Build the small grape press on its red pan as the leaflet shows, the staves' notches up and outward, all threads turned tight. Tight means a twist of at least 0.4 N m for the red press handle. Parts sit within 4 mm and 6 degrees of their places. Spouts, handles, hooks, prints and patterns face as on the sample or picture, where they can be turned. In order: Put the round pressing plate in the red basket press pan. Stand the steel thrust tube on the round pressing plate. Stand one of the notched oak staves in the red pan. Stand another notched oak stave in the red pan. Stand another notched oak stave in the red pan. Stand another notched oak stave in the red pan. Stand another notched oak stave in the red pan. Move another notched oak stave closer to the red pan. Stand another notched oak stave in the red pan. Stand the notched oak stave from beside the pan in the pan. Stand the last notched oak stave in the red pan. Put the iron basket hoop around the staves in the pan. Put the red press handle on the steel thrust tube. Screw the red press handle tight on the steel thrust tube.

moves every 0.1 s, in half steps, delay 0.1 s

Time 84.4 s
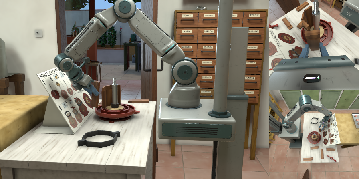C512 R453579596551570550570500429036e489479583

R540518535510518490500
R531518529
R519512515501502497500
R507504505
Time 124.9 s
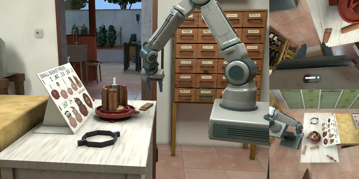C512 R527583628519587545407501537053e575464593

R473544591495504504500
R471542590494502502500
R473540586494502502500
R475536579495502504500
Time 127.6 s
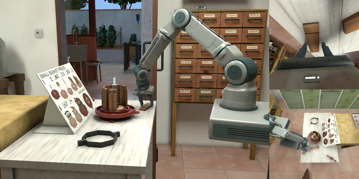C512 R519612659518591538409500543053e561489619

hold
hold
hold
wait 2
R500484500498502501500
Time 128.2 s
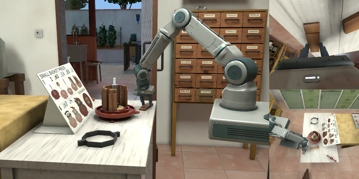C512 R519612659518591538409500543036e561489619

R500468497497504503500
R504462492490514506500
R505466488482522510500
R504470483478528514500e545484522
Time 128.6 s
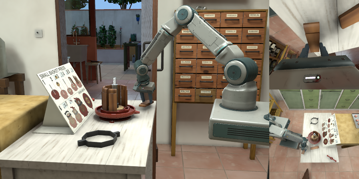C512 R519606658518593532412500548036e564486619

R500470479479528515500e545484519
R496470474480528517500
R494470471479528518500
R491472468477528519500
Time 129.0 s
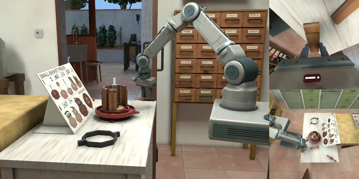C512 R519599653512598515424499565036e573483622

R490474467478528521500
R489478465481528521500
R489478462483528523500
R488478461481526524500
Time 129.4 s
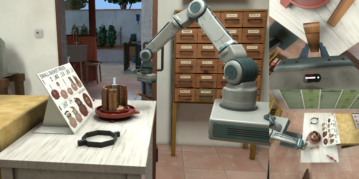C512 R516594646498600500439499579036e580479623

R486480462482526526500e544484505
R486482459485526526500e544486505
R486484459486524527500e543484501
R487484456488524529500
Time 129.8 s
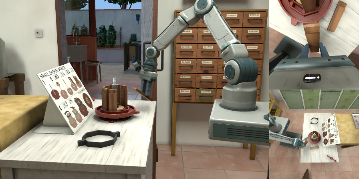C512 R514590638480598491455499589036e589475624

R486484456486524530500
R488486458489524530500
R488488458489522530500
R488490455490522532500
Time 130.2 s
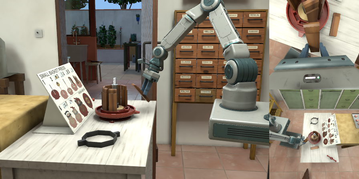C512 R511586630458590489472499596036e597472623

R486490456492522533500
R487492456494522534500
R484494456494520534500
R478496458496520535500
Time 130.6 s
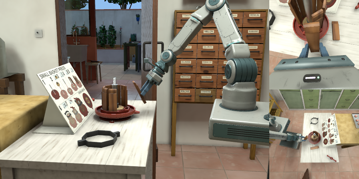C512 R508584621437577493488499599036e603472625

R473498462497520537500e488530532
R466500469499518535500e470540536
R461502473501518536500
R456504482501516536500
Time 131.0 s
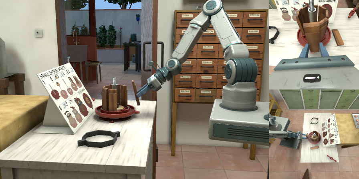C512 R502584614420560502502500600036e601478631

R456506488502514533500
R458510497501510520500
R463512500501506510500
R477508501
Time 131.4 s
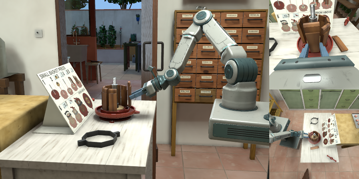C512 R494586612411544511512500599036e592491640

hold
hold
hold
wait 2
R500500500
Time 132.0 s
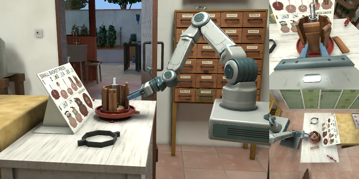C512 R492587612411543511512500599036e589494641

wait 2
R498500501
R494502502498500501500
R493506504497500500500
R493508504497500500500
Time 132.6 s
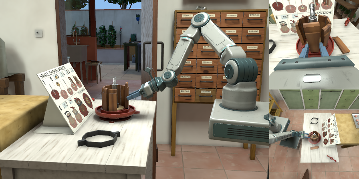C512 R491587612410543511512501599036e589494641

R494508502
R498510501
R500512500
R500512500
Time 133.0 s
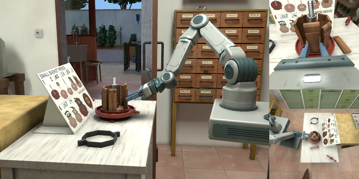C512 R490589613411544510512502599036e588497642

R498512501
R498512501
R498510501
R498510501
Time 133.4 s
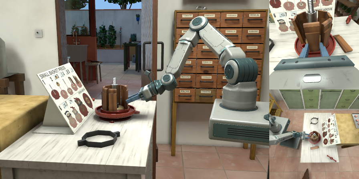C512 R490591613411544510512502599036e587499644

R498508501500500500500
hold
hold
hold
R500502500500500500510
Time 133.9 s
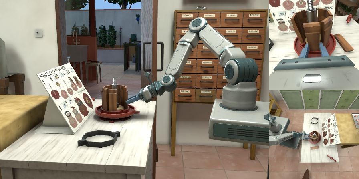C512 R490593613411544510512502599036e587501644

R500502500500500500504
hold
hold
hold
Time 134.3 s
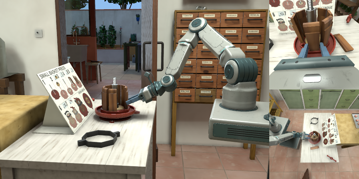C512 R490593613411544510512502599040e587501645

hold
R514488498
R528474499500500497513
R542452506500498487500
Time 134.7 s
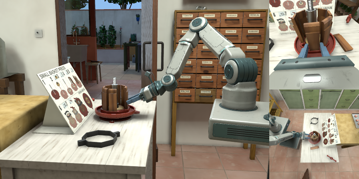C512 R492591613411544510512502599040e588500644

R547438515498496476500
R534430537497496466500
R515432558498496460500
R491442576498494460500
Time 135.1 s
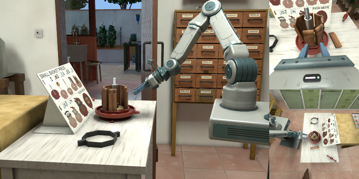C512 R500579618420559507510502600049e600480632

R478454585498494460500
R469470590498494460500
R464484591499494462500e430498467
R463508586500494460500e418524496
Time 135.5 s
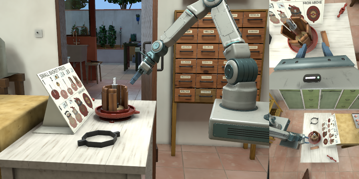C512 R494571635439579502505502600053e597467616

R463528584500494460500e409544514
R458548568500494460500
R455562552502492462500
R452572533503492461500
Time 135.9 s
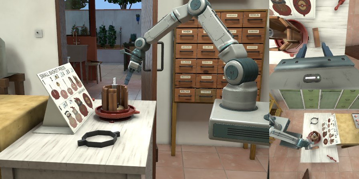C512 R486578650463593499500501600053e579475618

R450574519504494462500
R450568503504494465500
R452560496504494468500
R464544494502496475500
